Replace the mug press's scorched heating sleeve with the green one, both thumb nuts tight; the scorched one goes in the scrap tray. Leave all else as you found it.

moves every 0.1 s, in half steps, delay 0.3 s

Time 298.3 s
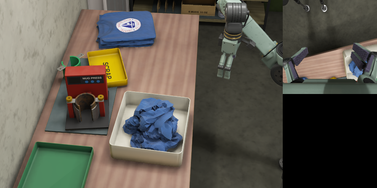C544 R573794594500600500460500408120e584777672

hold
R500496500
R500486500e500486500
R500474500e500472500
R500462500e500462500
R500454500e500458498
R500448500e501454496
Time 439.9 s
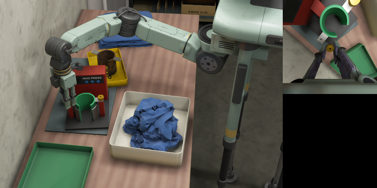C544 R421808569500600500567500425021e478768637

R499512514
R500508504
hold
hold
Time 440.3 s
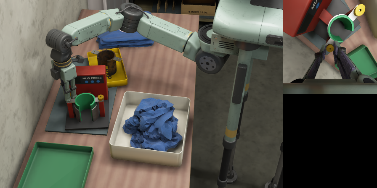C544 R421808575500600500565500424021e479768641

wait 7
R500502500
R500504500
R500506500
R500506500
R500508500
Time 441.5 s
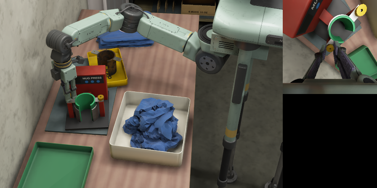C544 R421808575500600500565500424021e479768641

R500508500
R500508500
R500508500
hold
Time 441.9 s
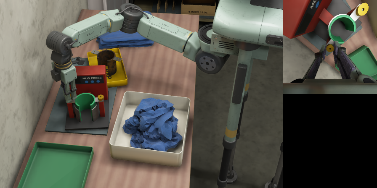C544 R421810575500600500565500424021e479769641

R500502500
hold
hold
R500502500500550500500
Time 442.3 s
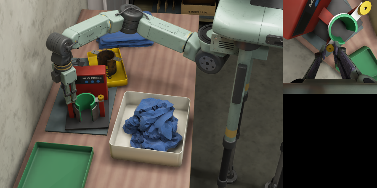C544 R421811575500600500565500424021e479769641

R502502500500600500500
R502502500500618500500
R502502500500620500500
R502502500500622500500
R502502500500622500500
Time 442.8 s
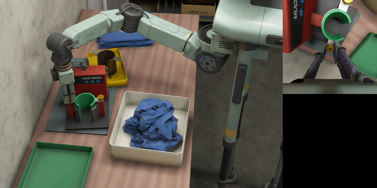C544 R421811575500600500513500401021e480767642

R502502500500622500500
R502502500500622500500
R500502500500622500500
R500502500500618500500
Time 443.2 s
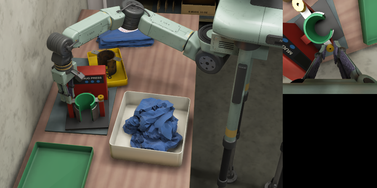C544 R421811575500600500431500428021e481764642

R500502500500622500500
R500502500500620500500
R500502500500620500500
R500502500500620500500e502494498
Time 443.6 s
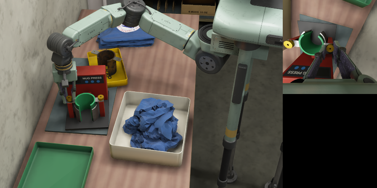C544 R421811575500600500400500509021e482760641

R500502500500618500500
R500502500500620500500e500498500
R500502500500620500500e496510502
R500502500500620500500
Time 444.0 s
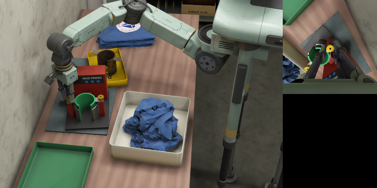C544 R421811575500600500445500583021e483757641

R500502500500618500500e502498500
R500502500500618500500e500504502
R500502500500620500500
R500502500500624500500e500502502
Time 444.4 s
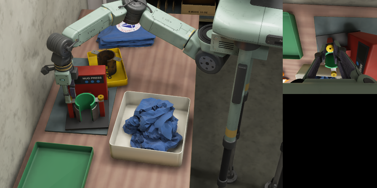C544 R421811575500600500530500595021e483757641

R500502502500620500500e498506502
R500502502500618500500
R500502502500620500500
R500502502500612500500
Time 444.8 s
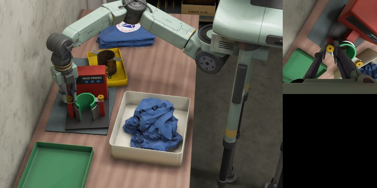C544 R421811575500600500597500526021e483757640

R500502500500570500500
R500502500500528500500
hold
hold
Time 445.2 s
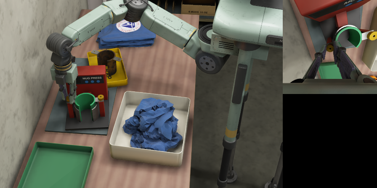C544 R421811575500600500593500464021e484753639

R500500500500500500500
hold
hold
hold
R500500500500500500510
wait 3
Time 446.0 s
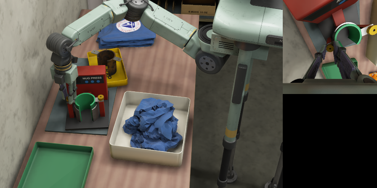C544 R421811575500600500592500461021e484753639

R500500500500496500500
R500500500500458500500
R500502500500412500500
R500502500500384500500
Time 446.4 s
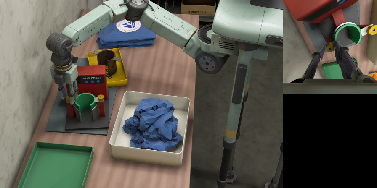C544 R421811575500600500592500462031e484753639

R502500498500380500500
R502500500500378500500
R500500500500380500500
R500500500500380500500
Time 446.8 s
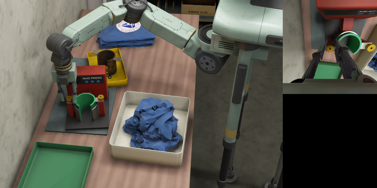C544 R421811575500600500593500536031e483757641

R500500500500378500500
R500500500500378500500
R500502500500378500500
R500500500500380500500
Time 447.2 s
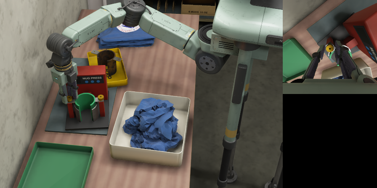C544 R421811575500600500542500591031e481762641

R500500500500382500500
R500500500500378500500
R500500500500380500500
R500500500500382500500
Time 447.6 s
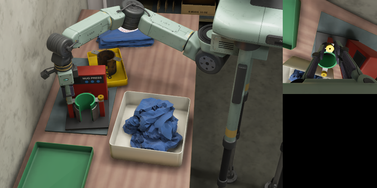C544 R421811575500600500454500589031e480766642

R500500500500382500500
R500502500500380500500e500500500
R500502500500380500500
R500500502500378500500
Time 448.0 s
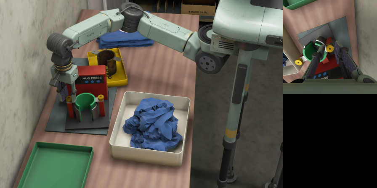C544 R421811575500600500400500510031e479769642

R500500502500380500500
R500500500500378500500
R500500498500380500500e504484500
R500500500500380500500
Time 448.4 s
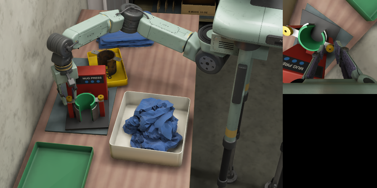C544 R421811575500600500422500437031e479770642

R500498500500380500500
R498502500500378500500
R498500498500382500486
R500500500500420500500
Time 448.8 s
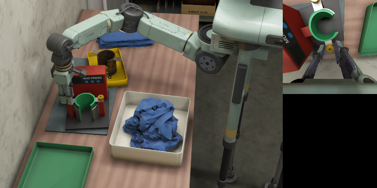C544 R421811575500600500499500400031e479769642

R500500500500466502500
hold
hold
hold
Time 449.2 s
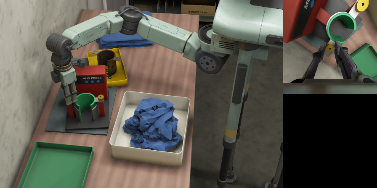C544 R421811575500600500565500424021e479771642

R500500500500504500495
R500500500500540500500
R500500500500588500500
R500500502500614500500
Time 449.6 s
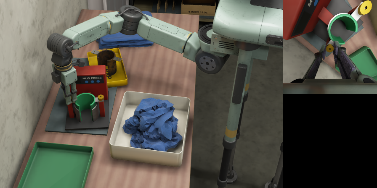C544 R421811575500600500564500424021e479771642

R500500502500618500500
R500500500500622498500
R500500500500620498500
R500500500500620500500
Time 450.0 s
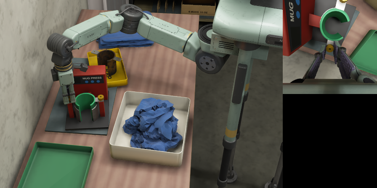C544 R421812575500600500495500400021e479768642

R502500500500620500500
R502500500500620500500
R502500500500620500500
R500500500500622500500
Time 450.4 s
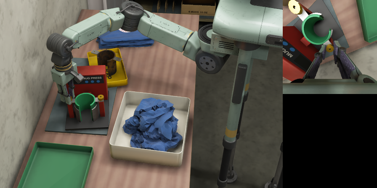C544 R421812575500600500426500433021e480765642

R500500500500620500500
R500500500500620500500
R500500500500622500500
R500500500500622500500
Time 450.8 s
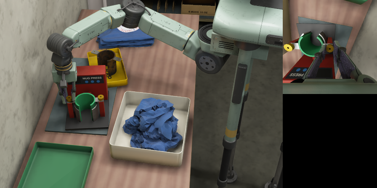C544 R421812575500600500401500515021e482761642

R500500500500620500500e502494498
R500500500500620500500
R500500498500620500500e500502500
R500500500500620500500e498506500
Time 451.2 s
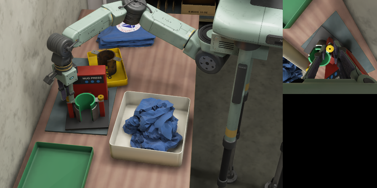C544 R421812575500600500450500587021e483758641

R500500500500622500500
R500500500500622500500e500500500
R500500500500620500500e498504502
R500500500500622500500e500500500
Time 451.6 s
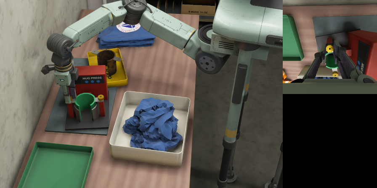C544 R421812575500600500536500593021e483757641

R500500500500622500500e500504502
R500500500500620500500
R500500500500620500500
R500500500500582500500
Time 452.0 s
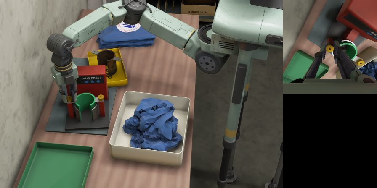C544 R421812575500600500595500531021e483758641

hold
R500500500500506500500
hold
R500500500500500500510
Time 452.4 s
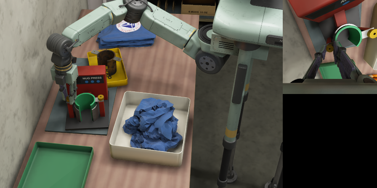C544 R421812575500600500593500463021e483755640

hold
hold
hold
R500500500500496500500
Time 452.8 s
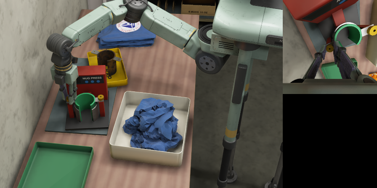C544 R421812575500600500593500462024e484755640

R500500500500460500500
R500500500500414500500e492524506
R500500500500388500500
R500500500500382500500
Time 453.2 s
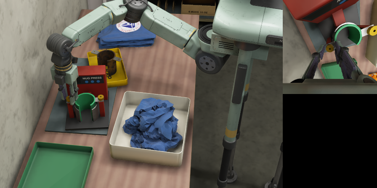C544 R421812575500600500594500467031e483756640

R500500500500380500500
R500500500500380500500
R500500500500380500500
R500500500500378500500
